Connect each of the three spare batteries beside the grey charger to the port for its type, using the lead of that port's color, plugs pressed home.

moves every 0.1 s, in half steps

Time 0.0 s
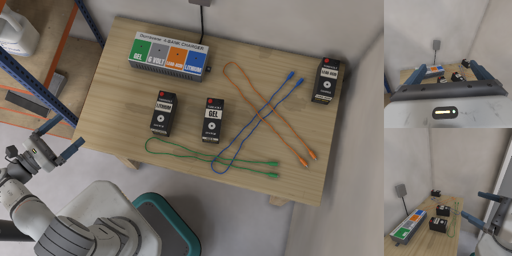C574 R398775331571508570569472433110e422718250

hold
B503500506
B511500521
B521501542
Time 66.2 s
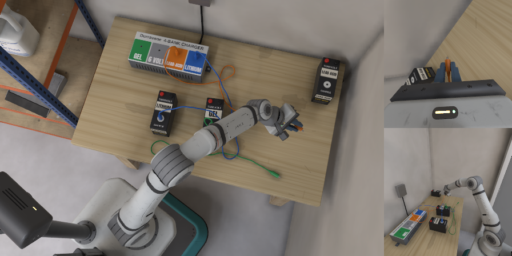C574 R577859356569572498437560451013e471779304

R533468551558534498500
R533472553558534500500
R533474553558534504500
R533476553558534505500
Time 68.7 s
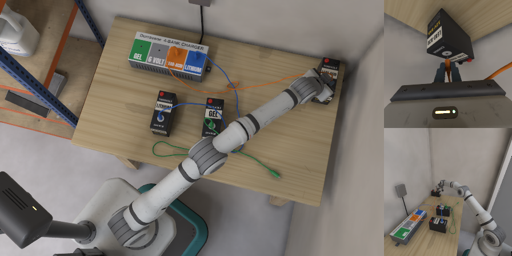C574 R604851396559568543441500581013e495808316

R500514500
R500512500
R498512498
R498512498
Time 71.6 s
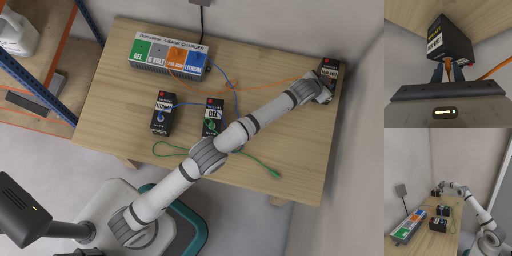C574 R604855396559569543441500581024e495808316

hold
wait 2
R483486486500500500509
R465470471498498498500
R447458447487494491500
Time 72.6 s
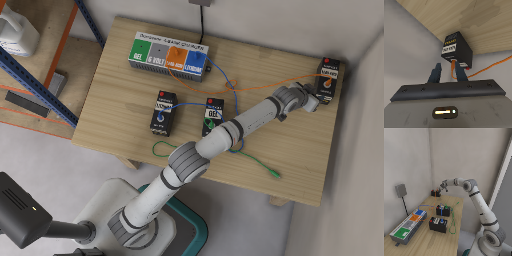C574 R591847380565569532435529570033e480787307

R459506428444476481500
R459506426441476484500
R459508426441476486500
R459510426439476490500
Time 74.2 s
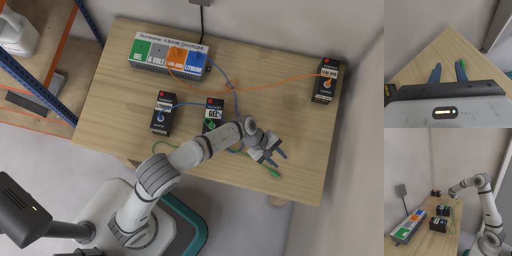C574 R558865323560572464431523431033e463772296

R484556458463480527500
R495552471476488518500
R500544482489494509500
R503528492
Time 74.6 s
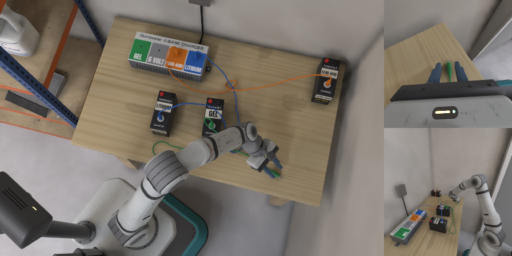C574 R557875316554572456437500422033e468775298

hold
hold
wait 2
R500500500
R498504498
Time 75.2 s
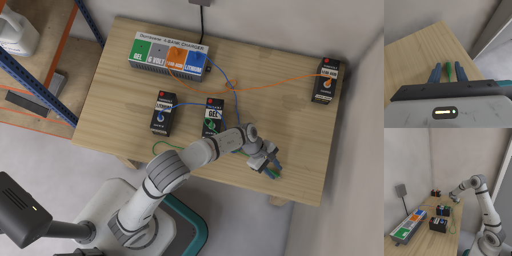C574 R557877316554572457437500422033e468775299

R498508498
R498510498
R500512500
R500512500
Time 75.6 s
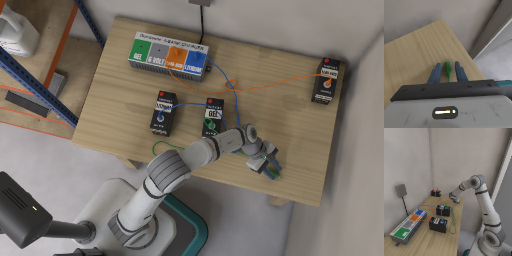C574 R557879316554572457437500422033e469776299

R500512500
R498512498
R498512498
R500512500
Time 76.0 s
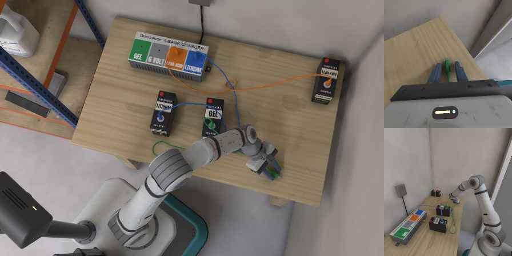C574 R557881315554572456437500422033e470777300

R500512500
R500512500
R500500500
hold
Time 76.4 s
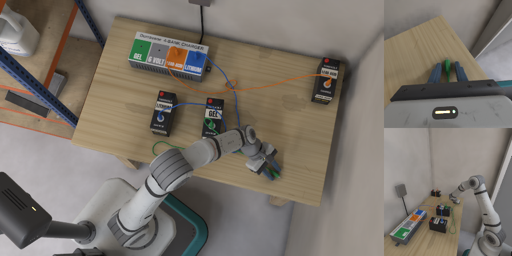C574 R557882315555572456437501422033e470777300

hold
R500500500
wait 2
R500500500500500500467
hold
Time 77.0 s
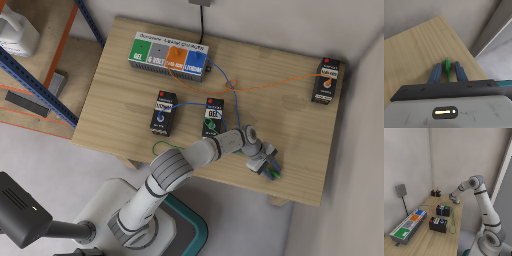C574 R557882316554572457437500422033e470777300

hold
hold
hold
hold
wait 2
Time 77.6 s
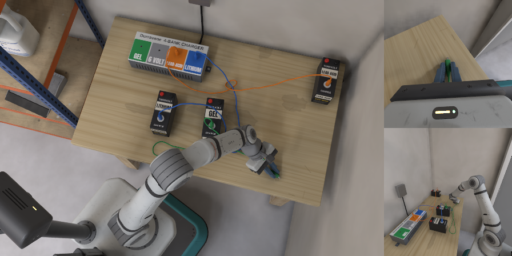C574 R557882316554572457437500422013e470777300

R498470504502500498500
R493438511506498497500
R479404528517496488500
R466392543530492481500
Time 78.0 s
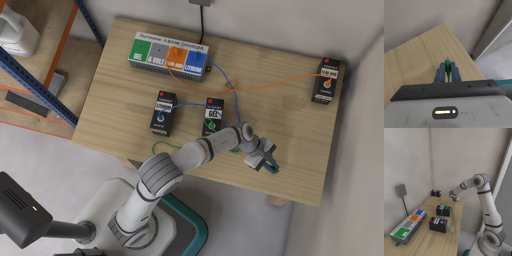C574 R554869319559572463439510421013e464772296

R450390562538490480500
R439398573542490482500
R430412586546490486500
R421424593547490492500
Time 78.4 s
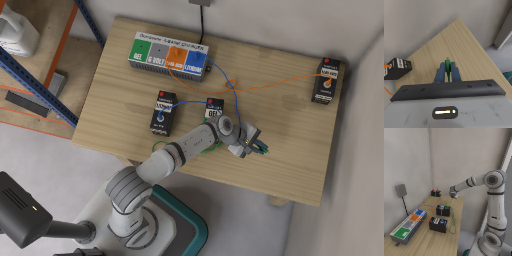C574 R541849334569571490447540425013e444763285

R412436598549490497500
R408448602548488501500
R404460605548488507500
R399466607547488513500
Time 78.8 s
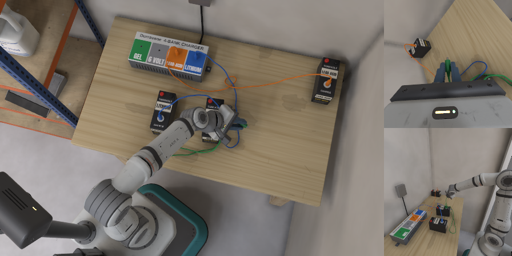C574 R522838354568571518452562438013e432760276

R397476609545490516500
R395482609544488520500
R395488609542488526500
R393490606539488530500
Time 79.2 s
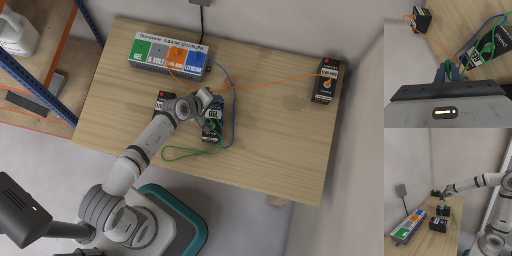C574 R503835373557571541448570452013e429760273

R393496606535488533500
R393498606533488535500
R396500601529490537500
R401504593522490538500
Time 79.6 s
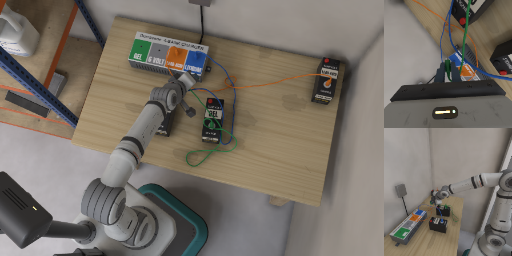C574 R480834396534570562433565464013e429760277

R405506587518490538500
R410510584515490538500
R410512584510490539500
R408514584508490541500
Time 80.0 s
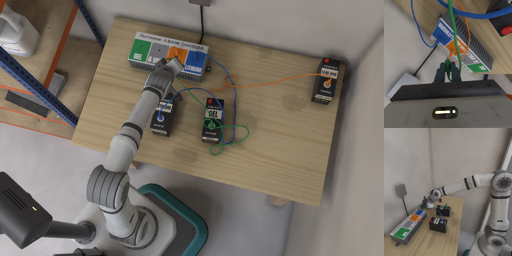C574 R464835410514570570422551464013e431762286

R401518587504488543500
R397524589502488546500
R395532592497488548500
R395542588493490548500
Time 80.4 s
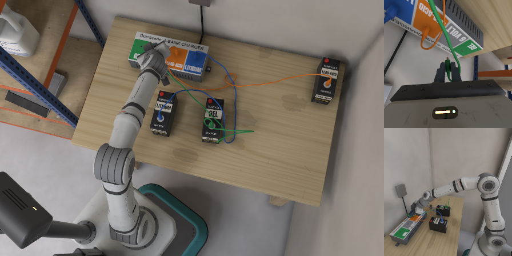C574 R444840428486570570413525458013e433767302

R408552576490490541500
R426558559489492535500
R454556540492494523500
R474546522
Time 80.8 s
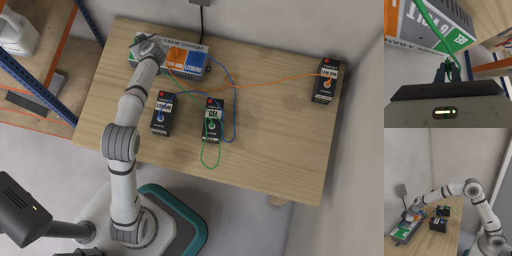C574 R428853441465569563413500451013e434775319

R491526505
R498510500500500500500
hold
hold
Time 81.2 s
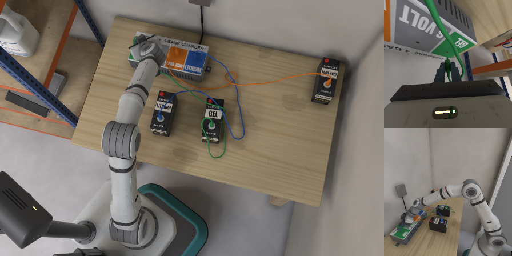C574 R427855442464569563413500451013e434777321

hold
R500502498
R500506496
R501510494
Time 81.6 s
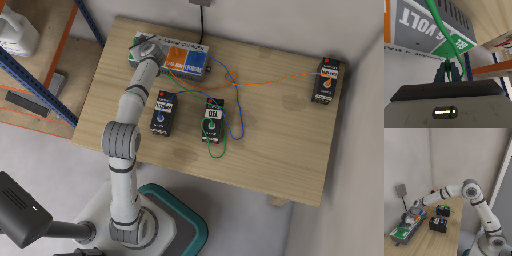C574 R427856441465569563413500451013e434776321

R500510496
R500510498
R500512500
R500512498
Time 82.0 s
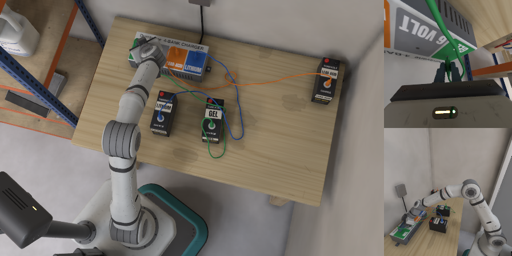C574 R427858441465569563413500451013e435777322

R500512498
R500512500
R500514500
R500520500
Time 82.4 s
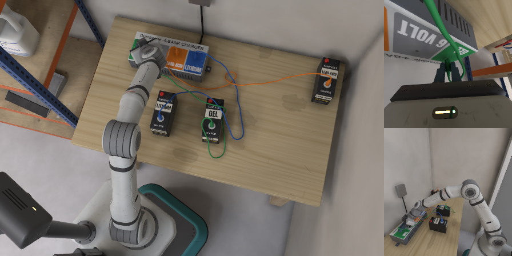C574 R427860441464568564413500451013e435777322

R500520498
R500522498
R500522498
R500524498
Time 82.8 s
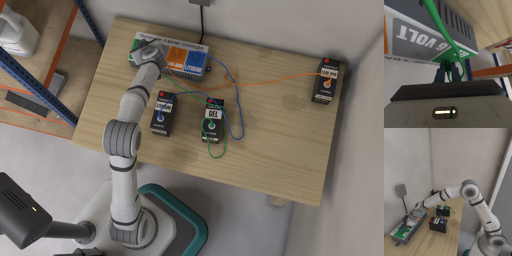C574 R427861441464568564413501451013e435778323

R500528498
R500534498
R500502502498500500500
R500502500496500500500
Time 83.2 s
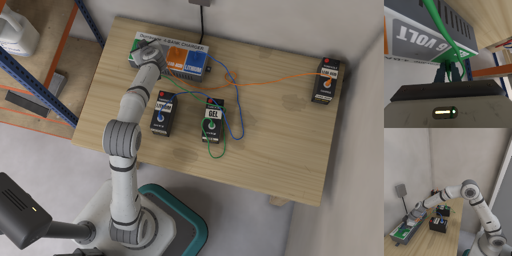C574 R427861441464568564413500451013e435778323

hold
hold
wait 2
R500500498496500500500
R500496498
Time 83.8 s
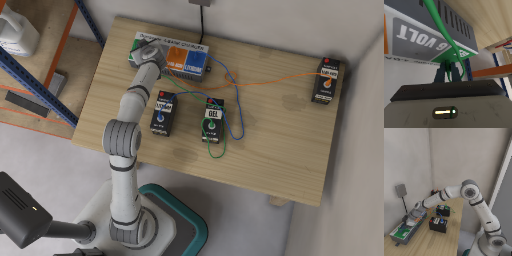C574 R427861441464568564413500451013e435778323

hold
hold
R500496498500500500511
hold
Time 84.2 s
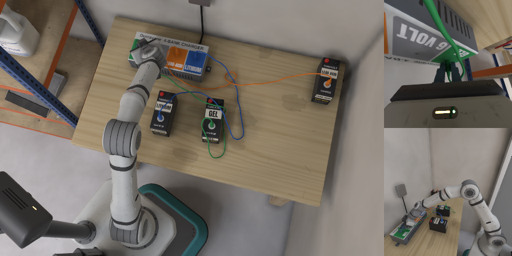C574 R427861441464569563413500451015e435778323

hold
hold
hold
hold
R507484487500500500516
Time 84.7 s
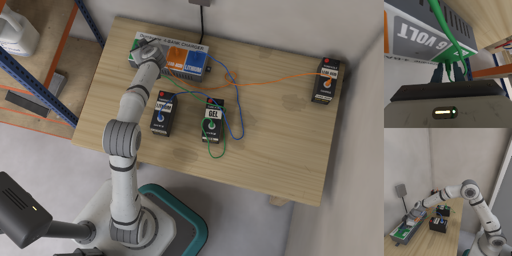C574 R427860441464569563413500451024e435777323

R517468471
R527446452
R532436443
R536426437
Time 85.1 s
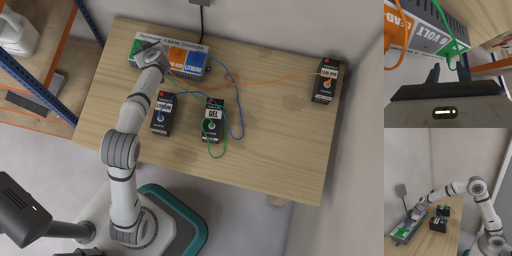C574 R433849431465569563413500451040e435772314

R536424435
R532432441
R527440450
R522454462
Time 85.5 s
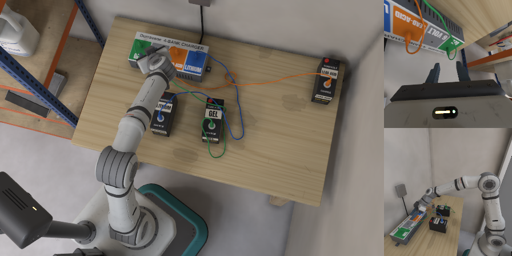C574 R439836420465569563413500451040e435766300

R517468473
R507484487
hold
R500498500
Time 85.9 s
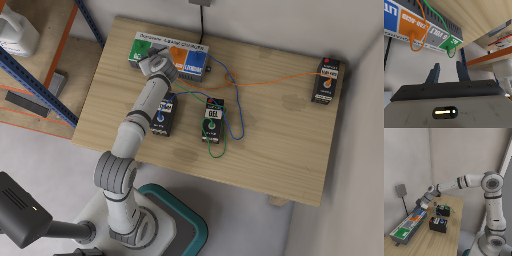C574 R440833417465569563413500451040e435765296

hold
hold
hold
hold
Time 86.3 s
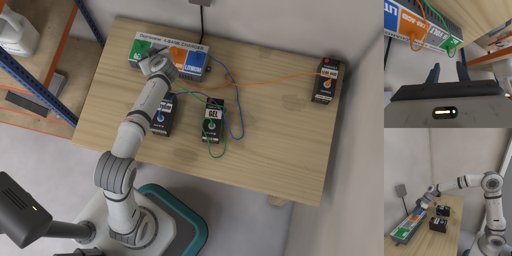C574 R441833417465569563413500451040e435765296

hold
hold
hold
hold
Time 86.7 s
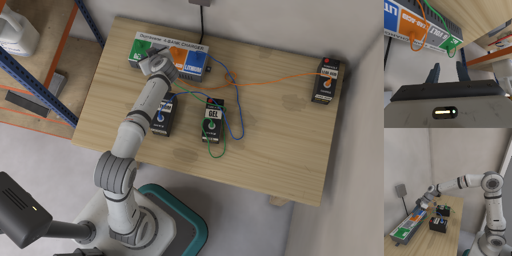C574 R441833417465569563413500451040e435765296

done
